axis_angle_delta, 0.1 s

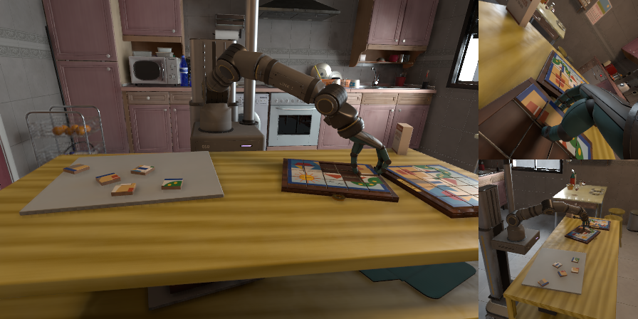R 530 387 845, 4 5 -100, 29 96 6, 41, tips 13 12 104, 18 65 105, 3 66 105. Base. Camera 1123 -36 1095, -93 12 -33, 12 99 2

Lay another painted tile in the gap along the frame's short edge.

position: 0.0 0.0 -0.1; rotation: 0.64 0.48 -0.60 0.8; gripper: 2.6; thumb: 0.0 0.1 0.0; index: 0.0 -0.1 0.0; middle: 0.0 -0.2 0.0
base: 0.0 0.0 0.0
